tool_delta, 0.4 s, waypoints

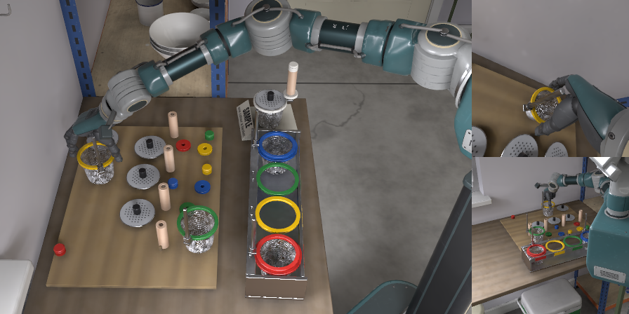R -315 963 911, 1 100 0, -98 1 21, 94, tips 15 -8 124, 24 101 125, 7 102 125, -10 40 66, -21 39 60. Base. Camera 1047, 1 73 68, 100 -1 0

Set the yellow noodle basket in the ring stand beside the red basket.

R500500500500500500473t500517501i500491501m499491500r500500498l500501498 B500500500
